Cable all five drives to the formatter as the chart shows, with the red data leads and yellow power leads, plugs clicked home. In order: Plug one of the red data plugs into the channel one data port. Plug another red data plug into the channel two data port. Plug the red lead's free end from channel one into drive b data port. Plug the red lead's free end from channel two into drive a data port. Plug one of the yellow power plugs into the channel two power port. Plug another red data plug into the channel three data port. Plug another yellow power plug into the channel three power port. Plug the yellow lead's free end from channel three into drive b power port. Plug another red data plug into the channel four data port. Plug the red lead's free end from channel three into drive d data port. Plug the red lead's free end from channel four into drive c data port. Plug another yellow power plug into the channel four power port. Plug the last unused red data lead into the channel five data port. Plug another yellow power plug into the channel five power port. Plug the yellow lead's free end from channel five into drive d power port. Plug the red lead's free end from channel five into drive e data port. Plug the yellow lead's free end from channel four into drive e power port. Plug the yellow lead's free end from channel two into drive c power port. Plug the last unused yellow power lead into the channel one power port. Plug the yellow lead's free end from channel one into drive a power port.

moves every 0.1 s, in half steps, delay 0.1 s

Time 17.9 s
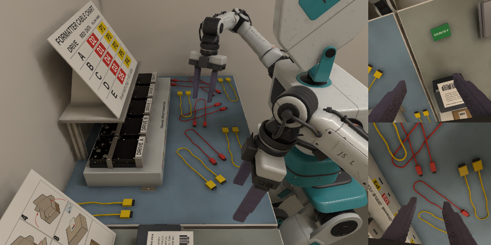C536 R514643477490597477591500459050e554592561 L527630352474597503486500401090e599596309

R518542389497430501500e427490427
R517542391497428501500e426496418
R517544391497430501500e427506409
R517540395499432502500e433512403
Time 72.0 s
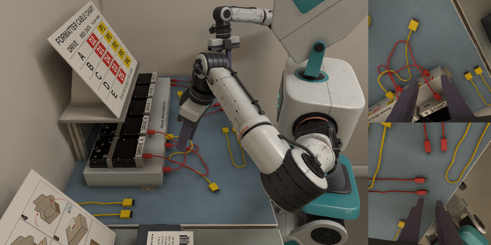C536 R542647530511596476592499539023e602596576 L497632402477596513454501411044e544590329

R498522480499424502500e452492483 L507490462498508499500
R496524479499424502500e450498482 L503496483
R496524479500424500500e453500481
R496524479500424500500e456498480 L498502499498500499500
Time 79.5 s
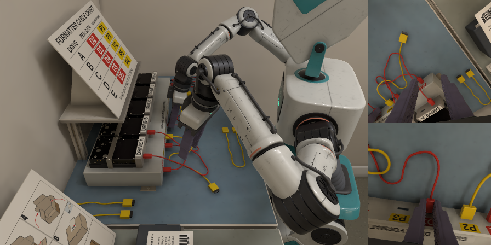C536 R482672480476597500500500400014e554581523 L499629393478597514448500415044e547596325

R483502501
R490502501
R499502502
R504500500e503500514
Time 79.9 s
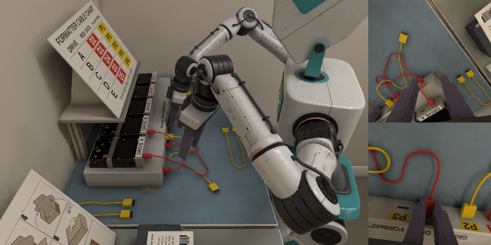C536 R482672480474597500500500400014e554581523 L499629393478597514448500415044e547596325

R507500500e501506514
R507500500e499504509
hold
hold
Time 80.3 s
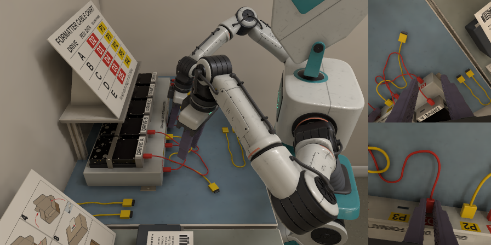C536 R482672480472596500500500400014e554582526 L498629393478597514448500415044e547596325

hold
R507500500501500498530
hold
hold
hold
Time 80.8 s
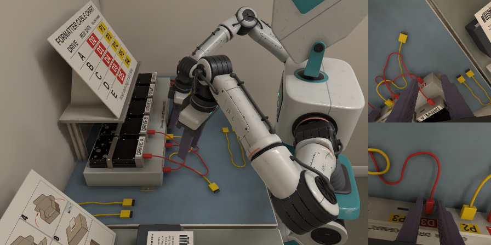C536 R483672480473596500500500400037e554582526 L498629393478597514448500415044e547596325

hold
hold
R503488499
R507470500
R512444507500504500500
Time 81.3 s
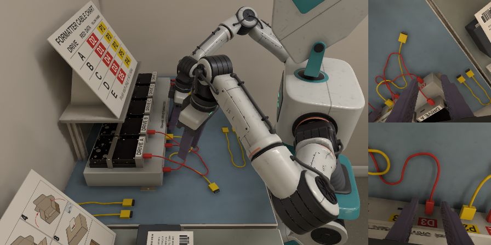C536 R483672480473596500500500400044e555581526 L498629393478597514448500415044e547596325

R517418515500508500500
R517424541500524500488e536462515
R514462581499548497500e535468519
R510494611499564497500e524490533
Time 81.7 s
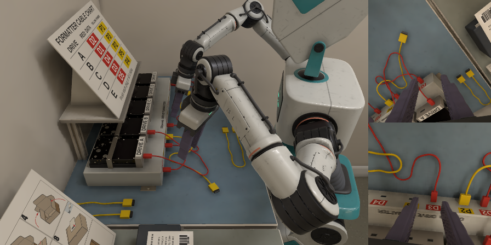C536 R486657484473596503491500400044e561574529 L498629393478597514448500415044e547596325

R506508621500570500500e514514551
R506512621500570500500e507528554
R506512621501570498500e505532550
R506512621501570498500e502536546
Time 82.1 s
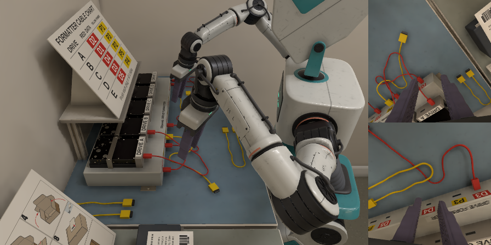C536 R488657509478597514444499417032e565576538 L498629393478597514448500415044e547596325

R506512621501570498500e501534540
R505510618502570501500e501536536
R506510614502566501500e498534529
R506510595501554498500e497536524
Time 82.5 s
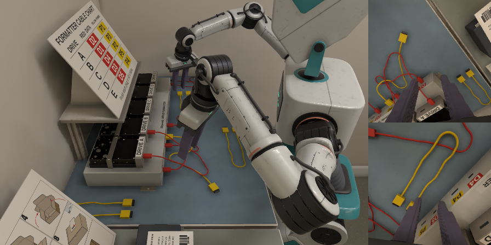C536 R489659535489597523409500458032e566584548 L498629393478597514448500415044e547596325

R504508570501540498500e495528516
R503506542502526501500
R501500517
hold
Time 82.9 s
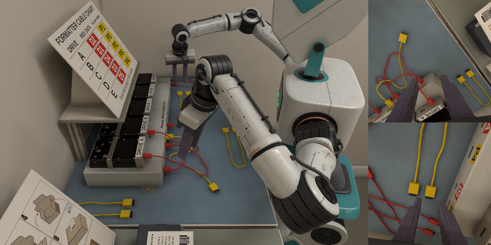C536 R490661551497597525401500487032e565589552 L498629393478597514448500415044e547596325

R498500499
hold
R500510500
R500526500500502500500
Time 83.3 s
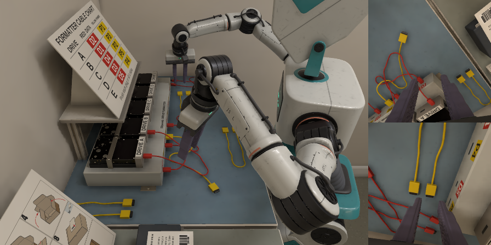C536 R491661552497597526401500490032e565589552 L498629393478597514448500415044e547596325

R500546500
R498564499500502500500
R500564500
R500552500500502500500
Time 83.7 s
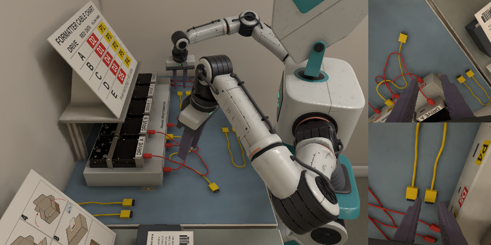C536 R491670552498597526400500491032e564593553 L498629393478597514448500415044e547596325

R500530500
R498512499
R498502499
R500500500
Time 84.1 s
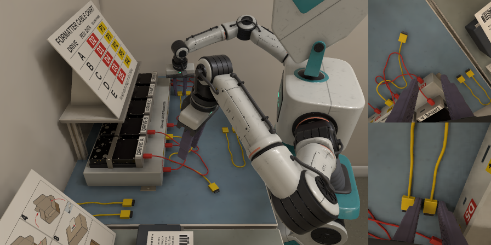C536 R490678552498597526400500492032e563597553 L498629393478597514448500415044e547596325

R500500500500500500468
hold
hold
hold
hold
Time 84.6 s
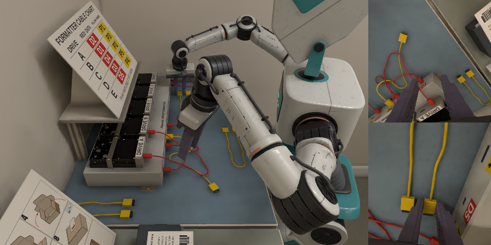C536 R490678552498597526400500492023e563597553 L498629393478597514448500415044e547596325

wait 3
R500480500e505486496
R500460496500496500500e508478495
R501444475500482500500e512470496
R504440451500466500500e515466498
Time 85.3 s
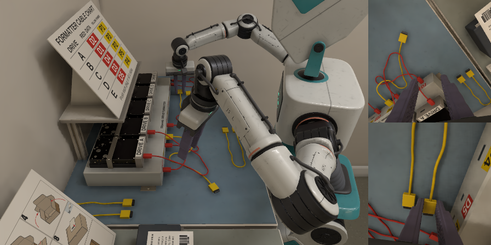C536 R490675552498597526400500492023e563594553 L498629393478597514448500415044e547596325

R505458423498446499500e514472497
R506484405499432497500e509482496
R506498398501426498500e504490498
R505498395500426500500e499494497
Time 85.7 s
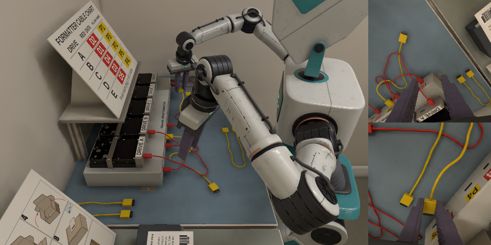C536 R491665539490597524408500461023e566589552 L498629393478597514448500415044e547596325

R505500395498426499500e497498493
R505500395498426499500e492500490
R505500395498426499500e488504488
R503502399498428499500e483508485
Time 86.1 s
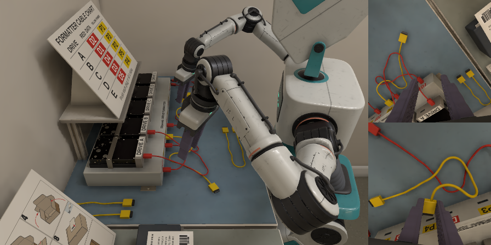C536 R492665514478597514449501414023e565588550 L498629393478597514448500415044e547596325

R491516410498436499500e475516480
R478528428500448500500
R472534457499470502500
R473532486499490502500
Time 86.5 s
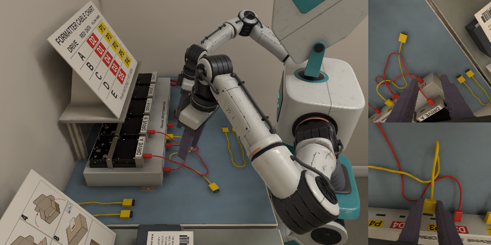C536 R490668494475597502495501400023e560591546 L498629393478597514448500415044e547596325

R484520500
R495506501500500500500
hold
hold
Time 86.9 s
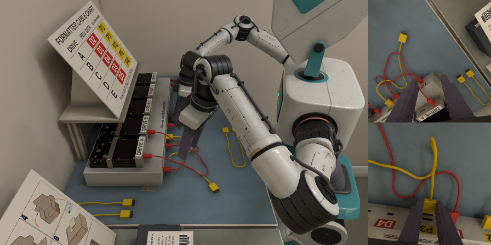C536 R487672492474597500500500400023e557594544 L498629393478597514448500415044e547596325

R496500500
R488500500
R486500501
R484500500500498500500
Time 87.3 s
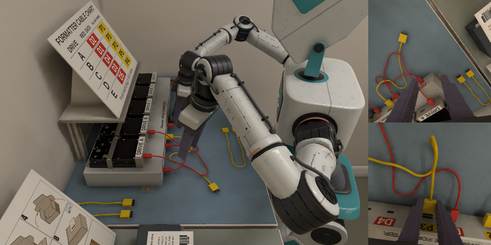C536 R485672492474597501500500400023e556594543 L498629393478597514448500415044e547596325

R484500500
R481500500
R477500500
R474502501
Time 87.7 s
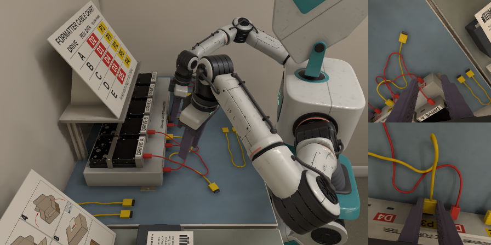C536 R483672492476597500501501400023e555596542 L499629393478597514448500415044e547596325

R474502501
R484500500
R491502499
R500502500
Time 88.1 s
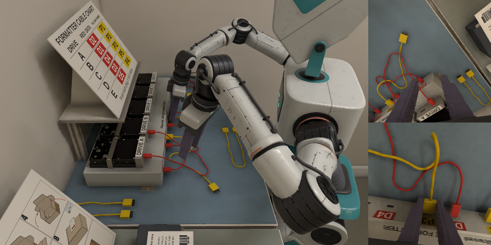C536 R482672492477597501501501400023e554596540 L499629393478597514448500415044e547596325

R504500500500500504500
R507500500
R507500500
hold
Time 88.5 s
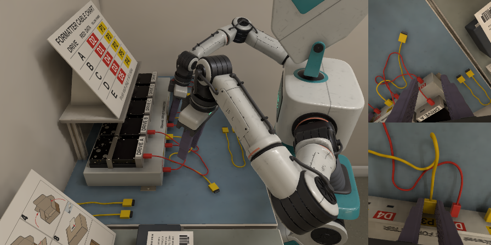C536 R482672492473596500500501400023e555596542 L498629393478597514448500415044e547596325

hold
R507500500499500497521
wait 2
R509500501501500498500
hold
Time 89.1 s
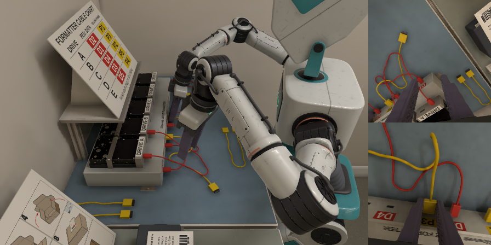C536 R482672492473596500500500400024e555596542 L498629393478597514448500415044e547596325

R500500500
R504492500e504490500
R515476502500502500500e511480505
R523466521499516502500e523474516
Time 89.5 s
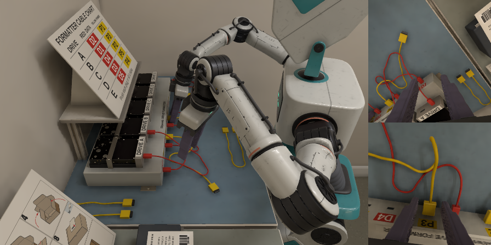C536 R484672492474597500500501400044e556595542 L498629393478597514448500415044e547596325

R529468553500538504500e534470528
R529476579501556505500e540470534
R531484591501566505500e540474531
R529490599503572507488
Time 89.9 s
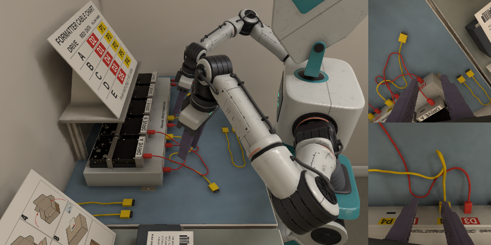C536 R489665502472596507475500403044e562588548 L498629393478597514448500415044e547596325

R527492601505574508500
R527492601506574506500
R529492599507574504500e519486507
R526492596507570504500e512488503
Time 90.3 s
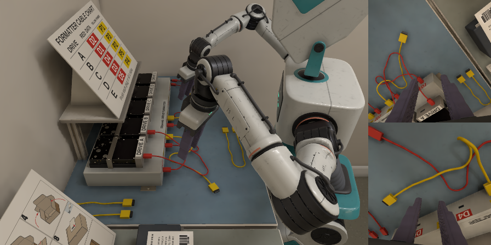C536 R496663524476594525428500431032e570585553 L498629393478597514448500415044e547596325

R525490590508566502500e508492502
R520492578506556501500e503498502
R515496556504542500500
R508498533504524500500
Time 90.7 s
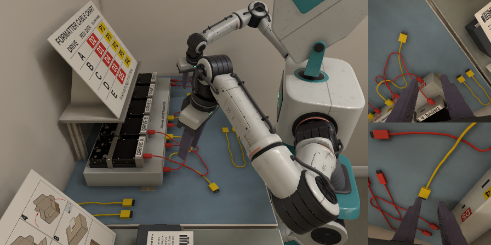C536 R501661543489592538404500473032e572584554 L498629393478597514448500415044e547596325

R504500512503510499500
hold
R500500500
hold
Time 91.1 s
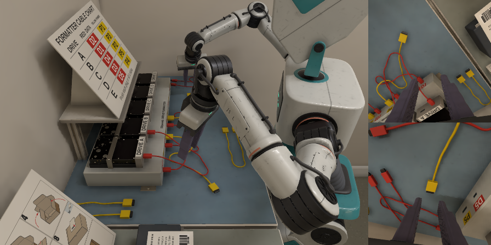C536 R502661548494591540401500484032e572584554 L498629393478597514448500415044e547596325

R500508500500502500500
R500526500500504500500
R500546500500506500500e486530508
R500562500500510500500e480540509
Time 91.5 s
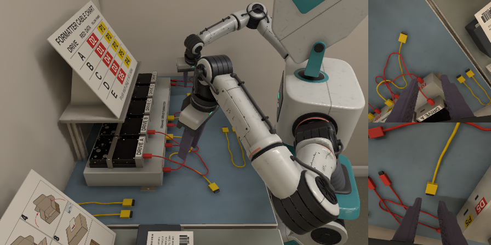C536 R502665548495591541401501486032e571585554 L498629393478597514448500415044e547596325

R500562500500510500500
R498550499
R498532499
hold
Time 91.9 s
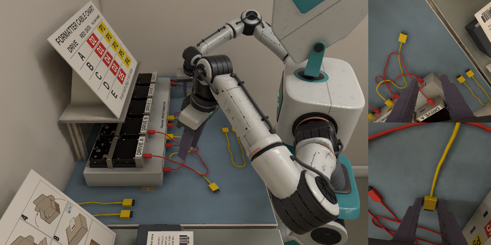C536 R502676548497591541400501492032e567592555 L498629393478597514448500415044e547596325

hold
hold
R500500500499500502468
hold
hold
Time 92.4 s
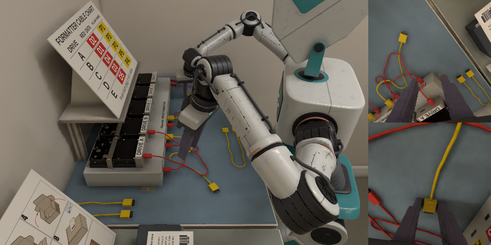C536 R502678548497591541400500491032e567593556 L498629393478597514448500415044e547596325

hold
hold
hold
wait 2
R500480500
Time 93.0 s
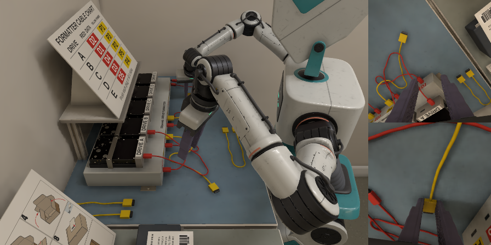C536 R502678548496591540400500491023e567593556 L498629393478597514448500415044e547596325

R499460495500498500500
R494442475500488500500
R485436451501476498500
R476448424501462498500e489470468
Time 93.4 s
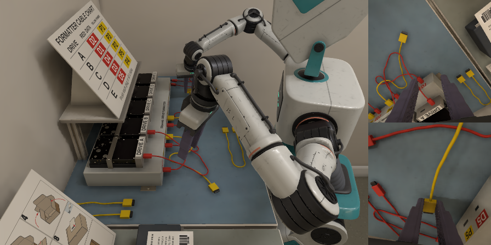C536 R501668544494591540401500485023e568590555 L498629393478597514448500415044e547596325

R470466402500454500500e483474462
R468478394500448500500e479484461
R467480393500446500500e476490462
R465482392499448502500e476492462
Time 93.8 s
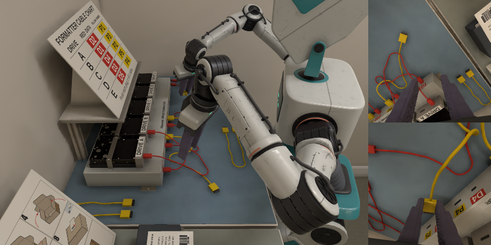C536 R496661526482591537410501456023e565585547 L498629393478597514448500415044e547596325

R468482391499448502500e476496462
R468482391498448499500e477498460
R467482393498448499500e476500459
R467482393499446502500e476504459
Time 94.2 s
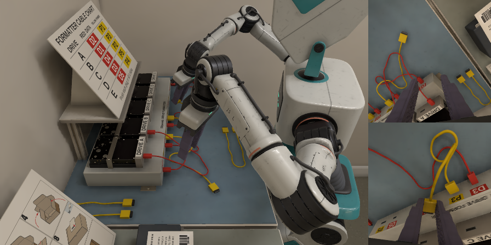C536 R487657499469591526438501421023e559583539 L498629393478597514448500415044e547596325

R467482393499446502500e477506458
R467480393499448502500e476510455
R466482395499448502500e475512452
R465492404499452502500e474518454
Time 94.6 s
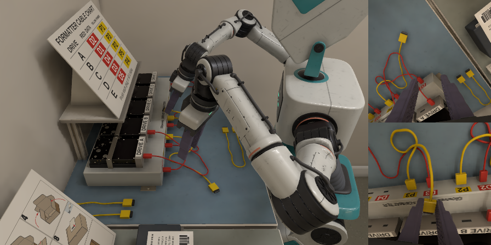C536 R480652476461591511474500403023e554585529 L498629393478597514448500415044e547596325

R464504417499458502500e475524457
R468518448499474502500
R475526475499490502500
R487518494
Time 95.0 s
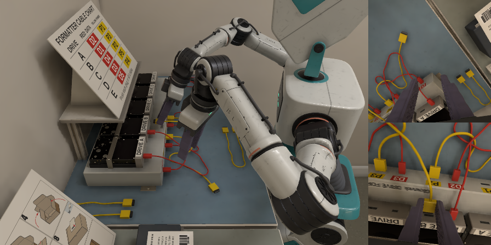C536 R473654462459591501498500400023e548590519 L498629393478597514448500415044e547596325

hold
R499500502500500500500
hold
hold
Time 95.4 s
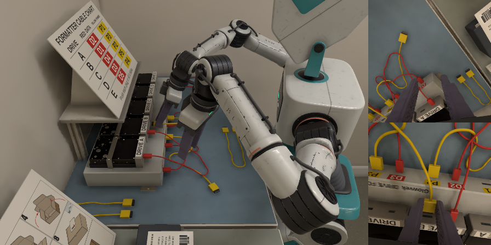C536 R471656461459591500499500400023e548591518 L498629393478597514448500415044e547596325

R496500500500498500500
R488500500
R484500500
R484500500
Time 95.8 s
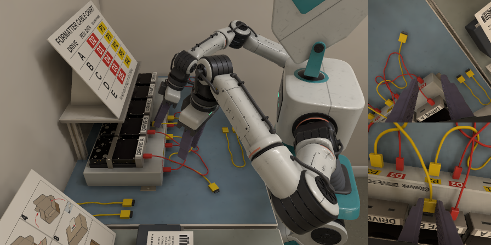C536 R470656461459591500500500400023e547592518 L498629393478597514448500415044e547596325

R485500498
R479502499
R477502500
R472502499
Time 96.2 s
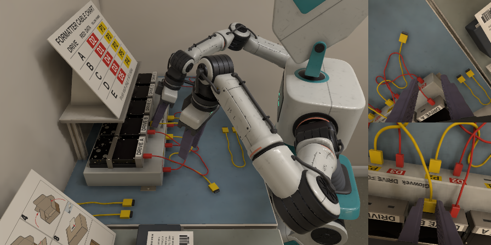C536 R468656461461592500500501400023e546593515 L499629393478597514448500415044e547596325

R474502501
hold
R490502501
R497502501
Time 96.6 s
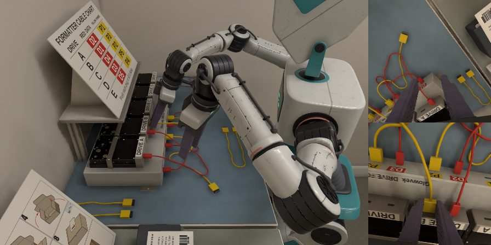C536 R467656461461592500500501400023e546594514 L499629393478597514448500415044e547596325

R504502500
R507502500
hold
hold
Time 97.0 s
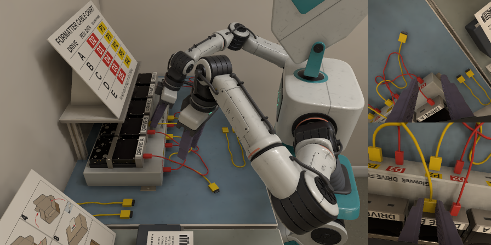C536 R467656461458591500500500400023e546593516 L498629393478597514448500415044e547596325

R507500500499500497521
hold
hold
hold
hold
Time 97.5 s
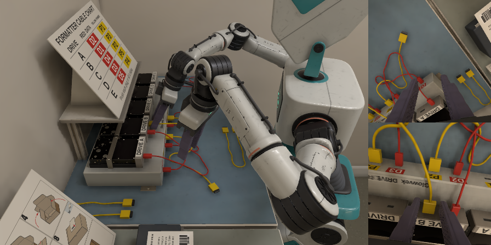C536 R468656461459591500500500400044e546593517 L498629393478597514448500415044e547596325

hold
R502498501
R516488500
R530474509e515472521
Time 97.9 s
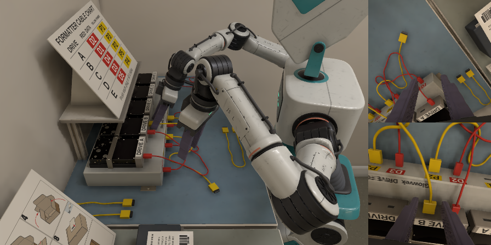C536 R468656461459591500500500400044e546593517 L498629393478597514448500415044e547596325

R537468539501504498500e523468542
R537472574500506496479e530474565
R526484600499508495500
R512494615499510495500
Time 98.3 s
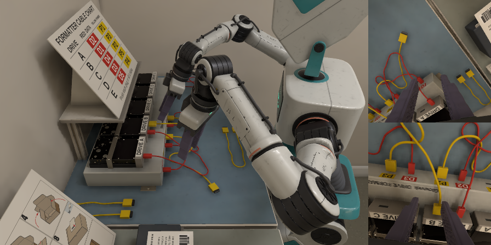C536 R475650469460592501498500400044e551587526 L498629393478597514448500415044e547596325

R506500621500510493500
R506500621501510494500e535506566
R506500621501510494500e536504560
R506498621501510494500e535508554
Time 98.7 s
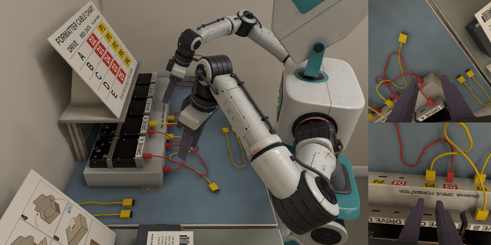C536 R478649495463593503491499400023e559589543 L498629393478597514448500415044e547596325

R505500622500510496500e534512551
R505500622500510496500e535514547
R506500621499510495500e532512540
R506500621500510493500
